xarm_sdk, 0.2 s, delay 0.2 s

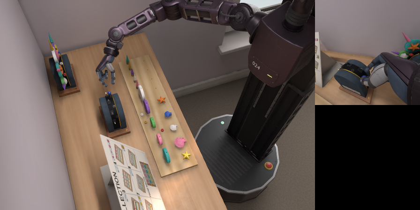R 521 -426 167, 18 72 -67, 95 -29 -6, 9, tips 12 24 104, 13 54 105, 5 37 62, -9 34 55, -18 33 50. Base. Camera 863 303 1215, -34 -42 -84, -77 64 0
arm.set_servo_cartesian([520.6, -426.4, 167.5, -175.2, -47.4, 69.4])
arm.set_gripper_position(93)
arm.move_thumb(12.5, 24.2, 104.0)
arm.move_index(12.6, 54.3, 104.9)
arm.move_middle(5.4, 36.8, 62.0)
arm.move_ring(-8.6, 34.1, 55.4)
arm.move_little(-17.9, 33.0, 50.1)
base.move(0.0, 0.0, 0.0)

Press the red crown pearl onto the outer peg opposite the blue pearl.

arm.set_servo_cartesian([515.4, -380.1, 181.1, -184.7, -36.3, 87.9])
arm.set_gripper_position(119)
arm.move_thumb(12.2, 22.3, 104.3)
arm.move_index(12.2, 55.7, 105.1)
arm.move_middle(5.2, 36.1, 61.9)
arm.move_ring(-8.5, 34.1, 54.8)
arm.move_little(-17.6, 33.1, 50.5)
